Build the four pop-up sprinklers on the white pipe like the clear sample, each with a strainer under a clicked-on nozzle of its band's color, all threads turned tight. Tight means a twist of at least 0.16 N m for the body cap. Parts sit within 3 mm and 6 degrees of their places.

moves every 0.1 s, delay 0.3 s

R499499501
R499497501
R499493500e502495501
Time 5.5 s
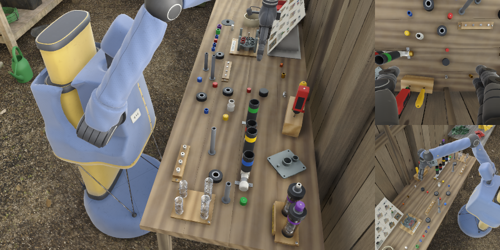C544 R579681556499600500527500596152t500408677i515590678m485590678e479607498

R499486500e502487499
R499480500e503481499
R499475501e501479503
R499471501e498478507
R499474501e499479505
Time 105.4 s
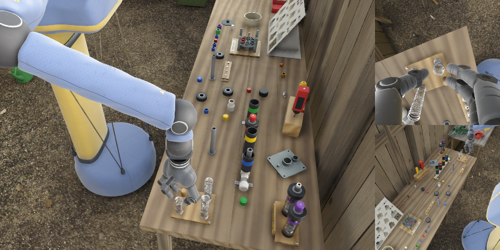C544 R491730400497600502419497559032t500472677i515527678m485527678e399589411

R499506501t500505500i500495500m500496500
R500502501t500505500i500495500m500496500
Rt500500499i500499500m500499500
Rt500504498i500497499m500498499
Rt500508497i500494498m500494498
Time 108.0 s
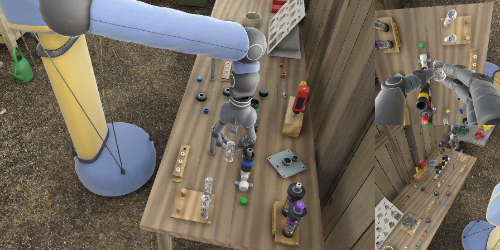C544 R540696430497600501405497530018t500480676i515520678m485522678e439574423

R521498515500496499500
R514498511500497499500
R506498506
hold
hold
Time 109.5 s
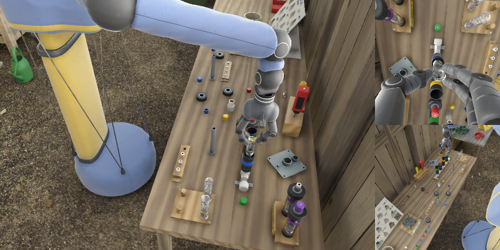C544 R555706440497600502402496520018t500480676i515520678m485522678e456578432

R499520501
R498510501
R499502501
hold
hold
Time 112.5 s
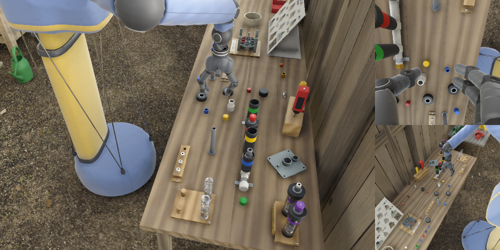C544 R528714523499600500402499520067t500455677i515544678m485544678e472584443

R484525547
R484529545
R486530541
R488530532e516523521
R491527523
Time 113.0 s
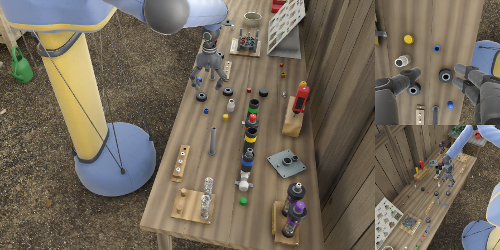C544 R520728548500600499402500519067t500455677i515544678m485544678e487596457

R495521514
R497516507
R498508502
R499502501
hold
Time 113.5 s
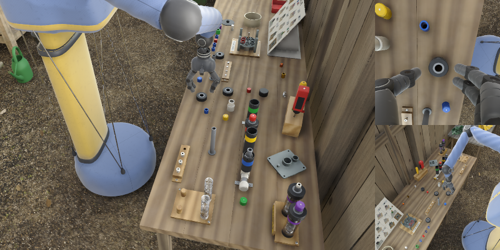C544 R516741558500600499402500519067t500455677i515544678m485544678e493605466

hold
R500505501t500505500i500495500m500495500
R500512501
R499515501t500505500i500495500m500495500
R499512501t500505500i500495500m500495500
R499509501t500505500i500495500m500495500
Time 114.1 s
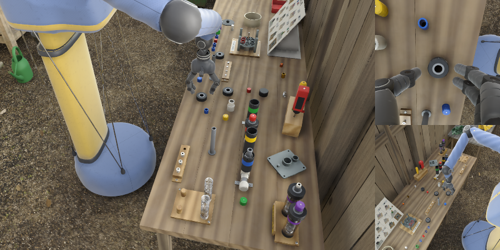C544 R516745559500600500402500519063t500457677i515543678m485542678e493609467

R499507501t500505500i500495500m500495500
R499504501t500505500i500495500m500495500
Rt500505500i500495500m500495500
Rt500501500i500499500m500499500
Rt500509497i500493498m500493498
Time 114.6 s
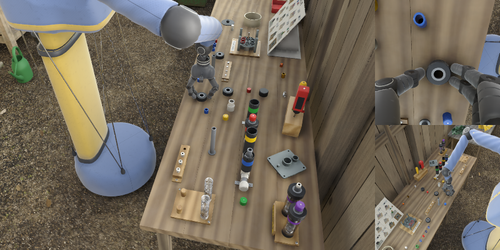C544 R516751558500600500402500519049t500464677i515535678m485535678e493612467

R500498501t500519494i500486496m500486496
R500492501t500526491i500481494m500481494
R499483501t500524492m500481495
R500472497500499500500t500524492i500481495m500481495e498480492
R501463492500497500500e495474488
R505456483500493500500e489468480
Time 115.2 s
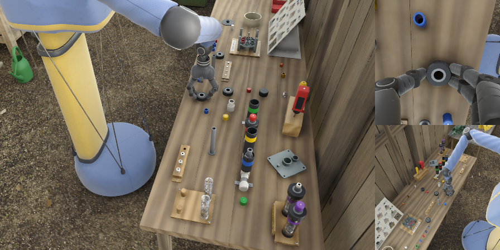C544 R516749559500600500402500519044t500467676i515533678m485533678e492610467

R508455474500490500500e484465476
R511457464499487500500
R512462460499484501500
R514468456500483501500
R516471453500482500500
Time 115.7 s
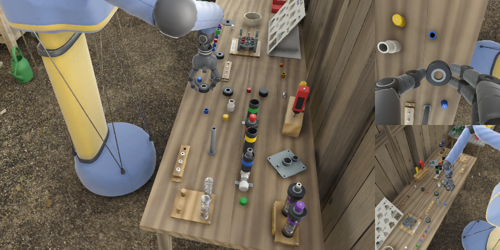C544 R519728549501600500400501507044t500467676i515533678m485533678e486593456

R516475451499481500500e472479475
R516477451499481500500e475480480
R516480451499481500500e475485481
R516482449499480500500e475487482
R516485448499480500500e477489484
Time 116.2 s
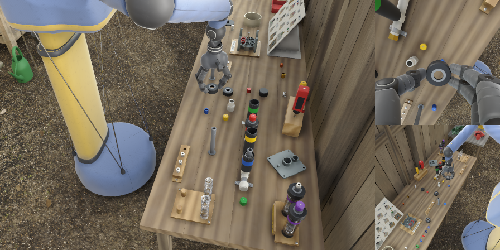C544 R527713524500600500403500474044t500467676i515533678m485533678e471580442

R517486448499480500500e479489486
R517488449499480500500
R517490448499479500500
R517491448499479499500
R517492447499480499500e491495495
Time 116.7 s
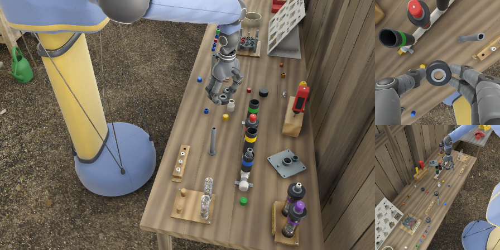C544 R536705495500600501419500441044t500467676i515533678m485533678e458574434

R516495447499480500500e496495498
R517497448499479500500e498497499
R517500447499479499500
R517502449499480499500
R514506455499483499500
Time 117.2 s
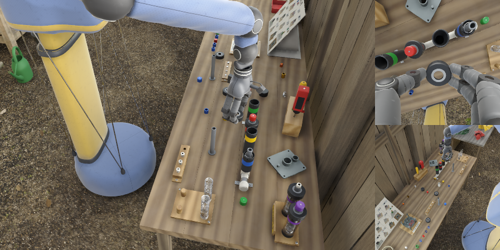C544 R545702469499600501444500417044t500467676i515533678m485533678e454571431

R511509467499487499500
R506511479498491499500
R503510490498495500500
R500505497499498500500
hold
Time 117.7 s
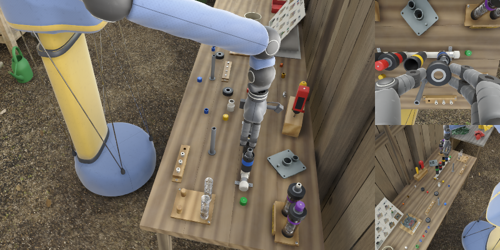C544 R554706442500600501476501403044t500467676i515533678m485533678e455572432

hold
R499498502
hold
hold
R500498502
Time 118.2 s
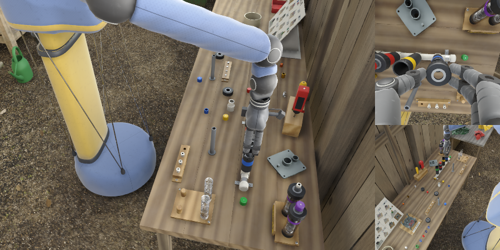C544 R554709440500600500479500402044t500467676i515533678m485533678e456573432

R500498502
hold
hold
R499501502
R499504503501500501500
R499507502
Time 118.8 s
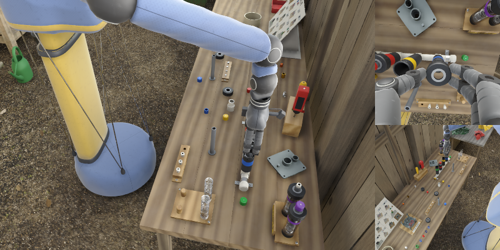C544 R554709441500600500479500402044t500467676i515533678m485533678e456573432

R499511501
R499515501e509509505
R499517501
R499514501
R498510502
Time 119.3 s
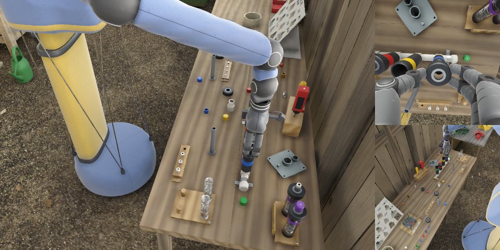C544 R554714441499600501479501402044t500467676i515533678m485533678e458576433

hold
R498500502m500479494
hold
hold
R498500502500511500500t500519495i500484496m500483496
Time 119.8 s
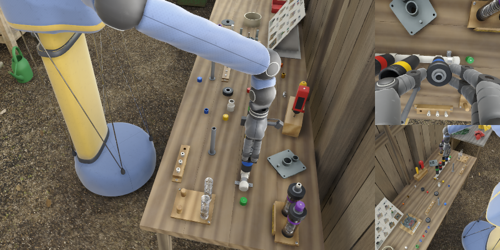C544 R554719441499600501479501402044t500468676i515533678m485534678e459578434

R498500502500523500500t500516496i500486497m500485497
R498500502500533500500t500514496i500487497m500486497
R498500502500540500500t500513497i500489498m500487497
R498500502501545500500t500512497
R498500502501549500500t500511498i500490498m500488498
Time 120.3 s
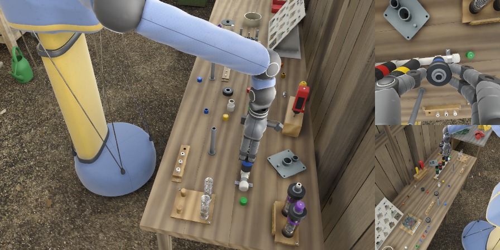C544 R554719441499600501452501412044t500467676i515534678m485535678e458581433

R498501502501552500500e498515498
R498501503501552500500t500511498m500489498
R498500503500551500500i500491498
R498501503500550500500
R498501503501550500500t500511497e499514499
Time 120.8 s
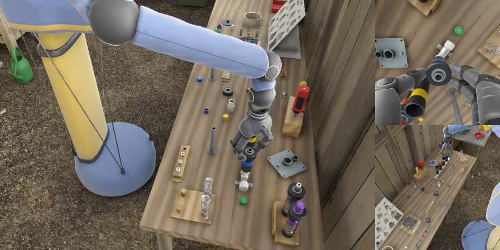C544 R555719440501600502403501474045t500466676i515533678m485534678e455586431

R498501503501549500500m500490497
R498500504501549500500
R498500504501549500500i500493499m500491498
R499500503501549500500e502510502
R499500503501535500500
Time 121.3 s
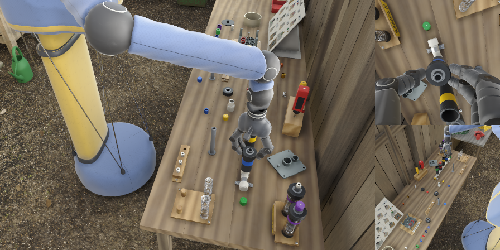C544 R554720440502600500426501568045t500465677i515532678m485533678e451593429

R499500504500515500500
hold
hold
R500490503501499501500t500511498i500495499m500493499
R500482503501497502500t500505499i500498499m500497499
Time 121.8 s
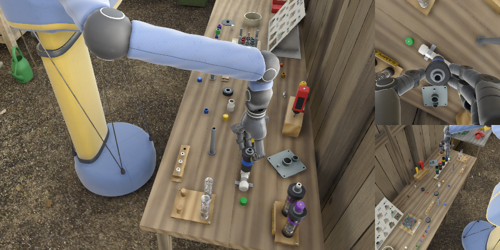C544 R554720440502600499467502595045t500465676i515532678m485533678e451595429

R500483503500492501500t500500499i500500499m500501500
R499489503500485500500t500497500i500502500m500503500
R498497502500471501500i500505501m500505501
R499500501499458501500i500505501
R500503501499452500500e508494504
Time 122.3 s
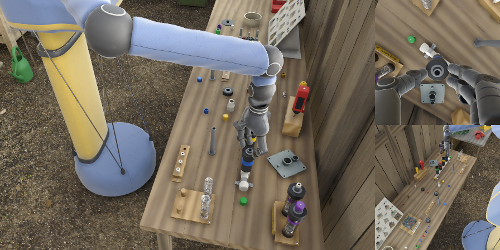C544 R554715441501600500456500590044t500466676i515531677m485532678e451593429

R500505501500451500500m500501500
R500502502500450500500
R499499502499450500500e508492504
R498498502499450500500
R499498502499449500500
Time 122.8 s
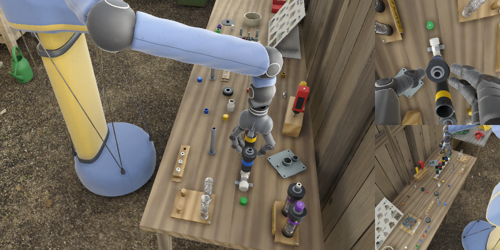C544 R554717441500600500403500526050t500463677i515536678m485536678e454589430

R498499502500449500500e507490504
R499498501500449500500
R499498501499449500500
R499498502499449500500
R499498502500451500500
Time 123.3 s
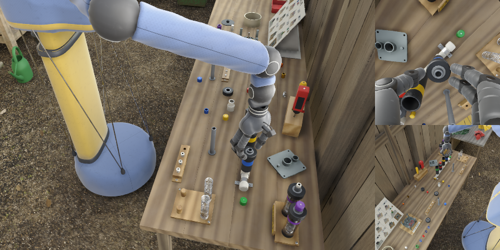C544 R554717441500600500423500437050t500463677i515536678m485536678e456582431

R499497502500458500500
R498498501499469500500e507494505
R499498501500482500500
hold
hold
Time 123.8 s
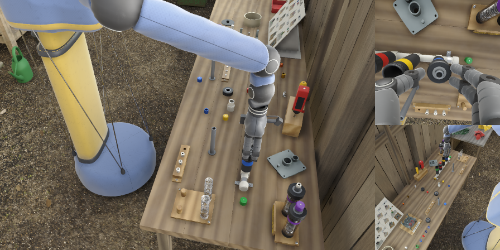C544 R554717441500600500492500400051t500463677i515536678m485536678e458577433

hold
hold
hold
R498498501
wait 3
R499498501500502500500t500505500i500495500m500495500
R499498501500506500500
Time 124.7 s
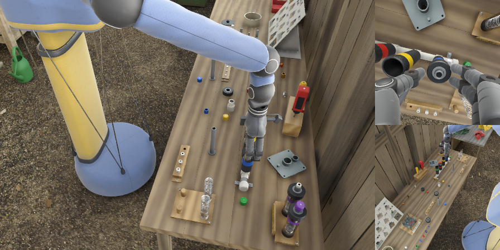C544 R554717441500600500498500400051t500463677i515536678m485536678e458576433

R499498501500518499500t500505500i500495500m500495500
R499498502500532499500t500505500i500501500m500500499
R499499502500543500500t500502499i500498499m500498499
R500499501500549500500t500505499i500496499m500495499e502515501
R500499501500551500500t500503499i500495499
R500498501501551500500t500504499
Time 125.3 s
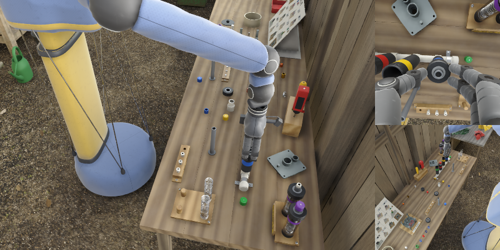C544 R554717441501600500464500407043t500468677i515534678m485533678e456580432

R499499500501551500500i500495499
R499499500500552500500t500504499
R499499501500552500500e500512501
R498499501500551500500i500497500m500498500
R498499501500550500500
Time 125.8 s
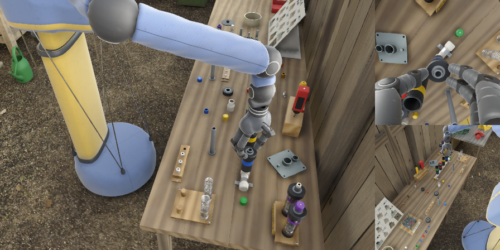C544 R554717441500600500404500474038t500470676i515531677m485529677e454587430

R498500500500550500500t500505499e500513501
R498500501500550500500
R498500501501548500500
R498500501501549500500t500505499e500512501
R497500501500549500500m500499500
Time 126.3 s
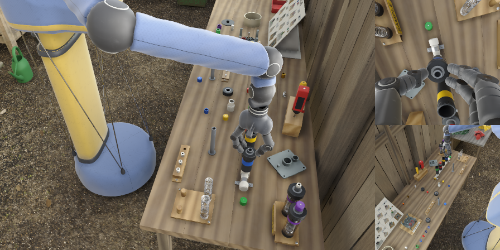C544 R554717441500600500422500563037t500470676i515529678m485528678e453592429

R497500501500549500500
R497500502501549500500
R497500502501549500500e502510502
R498500502501549500500
R498501502500549500500m500498499
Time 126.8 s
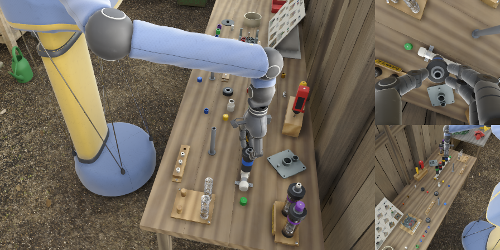C544 R554717440500600500502500600036t500470676i515529678m485528678e451597429

R498501502500549500500i500498500m500497499
R498501503501549500500e502511502
R498500503501548500500
R499500503501549500500
R499500503501549499500
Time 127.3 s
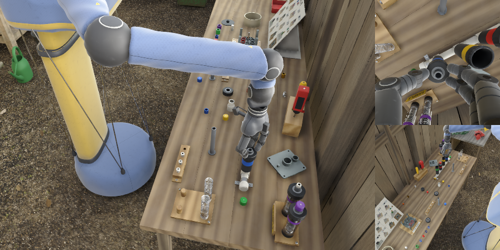C544 R554717440500600499580500560035t500471676i515529678m485529678e450602429

R499500503500549499500e502509502
R499501502500549500500
R499501503501548500500
R499500502501548500500e500508502
R499501502500549500500
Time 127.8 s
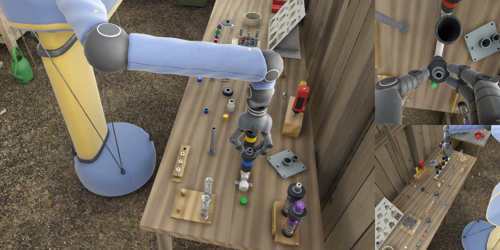C544 R554717441500600499596500473035t500472676i515529678m485529678e449606429

R499501502500538500500
R499500502500518500500
R499500501500505500500
hold
hold
